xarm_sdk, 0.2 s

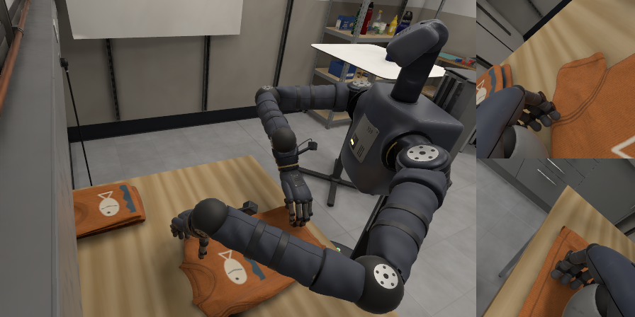R 315 153 33, 0 0 -100, -46 89 0, 56, tips 15 11 125, 21 82 125, 4 82 125, -13 83 122, -27 84 109. L 590 292 35, 0 0 -100, -46 89 0, 56, tips 15 -12 124, 21 -82 125, 4 -82 125, -13 -83 122, -28 -85 109. Base. Camera 545 794 637, -5 -83 -55, -99 0 11
right.set_servo_cartesian([314.8, 152.6, 33.2, 179.9, -0.2, -152.7])
right.set_gripper_position(494)
right.move_thumb(15.0, 11.4, 124.7)
right.move_index(21.1, 82.1, 125.5)
right.move_middle(4.1, 82.3, 125.5)
right.move_ring(-12.7, 82.8, 121.8)
right.move_little(-27.4, 84.2, 109.0)
left.set_servo_cartesian([590.0, 292.3, 34.8, 179.9, -0.1, -152.8])
left.set_gripper_position(492)
left.move_thumb(15.2, -11.5, 124.5)
left.move_index(21.0, -82.3, 125.0)
left.move_middle(4.1, -81.8, 125.2)
left.move_ring(-12.7, -82.7, 121.8)
left.move_little(-27.8, -84.6, 109.1)
base.move(0.0, 0.0, 0.0)

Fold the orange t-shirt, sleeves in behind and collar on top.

right.set_servo_cartesian([315.5, 151.5, 21.1, 180.0, -0.1, -152.8])
right.move_thumb(14.8, 11.1, 124.6)
right.move_index(20.9, 83.0, 125.2)
right.move_middle(4.2, 82.6, 125.5)
right.move_little(-27.9, 84.4, 109.6)
left.set_servo_cartesian([589.8, 291.6, 22.5, 180.0, 0.0, -152.8])
left.set_gripper_position(490)
left.move_thumb(15.0, -11.4, 124.1)
left.move_index(20.9, -82.3, 125.0)
left.move_middle(4.1, -81.8, 124.9)
left.move_ring(-12.5, -82.2, 122.0)
left.move_little(-27.4, -84.4, 109.3)
